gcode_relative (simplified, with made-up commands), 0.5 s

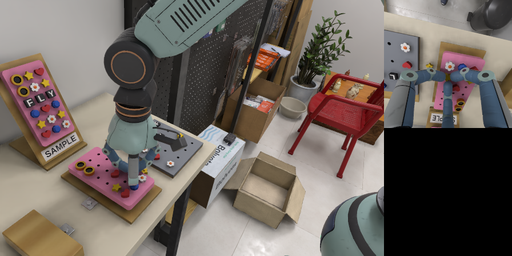R 394 335 41, -1 1 -100, 3 100 1, 12, tips 0 -14 133, 12 7 133, -12 7 133. Base. Camera 71 549 464, 52 -60 -60, -67 -73 15

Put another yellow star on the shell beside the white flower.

G91 G1 X0.1 Y0.1 Z1.6 A0.0 B0.0 C0.0 S21.7
M100 (thumb) 0.0 -14.3 5.7
M100 (index) 14.2 9.9 6.9
M100 (middle) -15.0 9.9 8.0
